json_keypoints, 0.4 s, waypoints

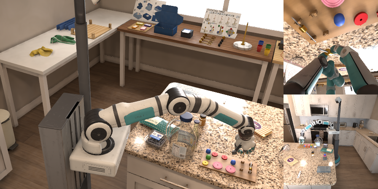R 777 342 99, 19 35 -92, -4 94 35, 40, tips 0 28 99, 14 -7 149, 18 25 147, -15 20 147, -15 -6 150. Base. Camera 398 -996 1204, -13 84 -52, 98 18 4
{"arm": {"points": [754.1, 299.4, 208.7, 778.1, 313.9, 88.2, 775.7, 369.6, 109.2], "thumb": [0.0, 27.8, 98.9], "index": [14.3, -6.6, 149.4], "middle": [18.0, 25.0, 146.9], "ring": [-14.5, 20.0, 146.9], "little": [-14.6, -5.8, 149.5]}, "base": [0.0, 0.0, 0.000]}

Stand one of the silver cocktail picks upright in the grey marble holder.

{"arm": {"points": [732.9, 406.5, 268.8, 779.5, 399.6, 154.5, 760.1, 456.0, 158.8], "thumb": [0.0, 27.7, 98.9], "index": [11.3, -6.3, 148.2], "middle": [18.0, 25.1, 146.9], "ring": [-14.3, 19.8, 146.8], "little": [-11.6, -5.5, 148.4]}}
